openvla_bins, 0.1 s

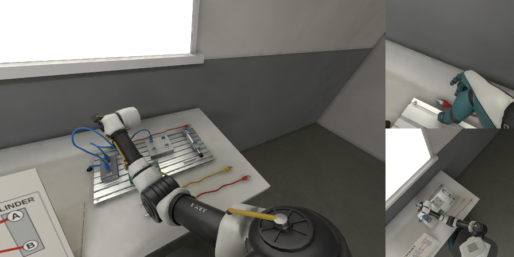R -380 52 696, -41 80 44, -46 -60 65, 51, tips 15 2 124, 15 92 125, 6 44 74, -10 40 66, -22 39 60. Base. Head -41 36. Camera 565, 7 -76 -65

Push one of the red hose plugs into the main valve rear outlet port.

126 128 135 128 128 128 133 128 128 128 128 128 128 128 128 128 128 128 128 128 128 128 128 128 128 128 128
